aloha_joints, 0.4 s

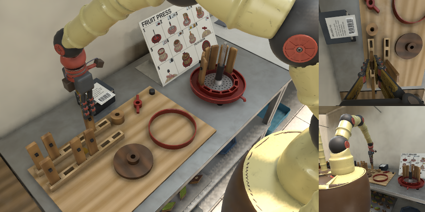R joints -24 38 28 66 0 48 -74, 667 288 152, -1 0 -100, -99 -14 1, 11. Torso joints 343. Base. Camera -13 509 884, 54 -43 -72, -61 -79 1
[-0.423, 0.670, 0.481, 1.160, 0.004, 0.830, -1.291, 0.08, 0.343, 0.000, 0.000, 0.000]

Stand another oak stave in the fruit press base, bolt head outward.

[-0.423, 0.651, 0.474, 1.167, 0.004, 0.850, -1.291, 0.05, 0.343, 0.000, 0.000, 0.000]
